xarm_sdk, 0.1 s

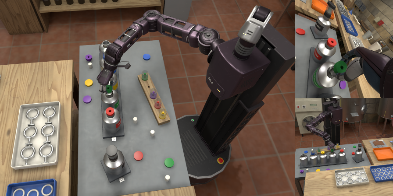R 534 -289 216, 0 0 -100, 88 48 0, 34, tips 13 14 105, 20 61 105, 6 62 105, -8 36 47, -18 35 43. Base. Camera 715 400 1250, -27 -45 -85, -88 47 4
arm.set_servo_cartesian([533.8, -289.3, 216.1, -179.8, 0.0, 118.7])
arm.set_gripper_position(363)
arm.move_thumb(12.8, 14.2, 104.8)
arm.move_index(19.8, 60.8, 105.5)
arm.move_middle(5.6, 61.6, 105.1)
arm.move_ring(-8.3, 36.0, 47.1)
arm.move_little(-18.2, 35.5, 42.7)
base.move(0.0, 0.0, 0.0)

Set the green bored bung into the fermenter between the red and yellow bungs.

arm.set_servo_cartesian([533.8, -289.5, 197.4, -179.8, 0.0, 118.7])
arm.set_gripper_position(207)
arm.move_thumb(13.4, 25.7, 103.0)
arm.move_index(19.2, 54.9, 104.5)
arm.move_middle(5.5, 56.2, 103.8)
arm.move_ring(-8.4, 36.2, 47.0)
arm.move_little(-17.9, 35.5, 42.6)
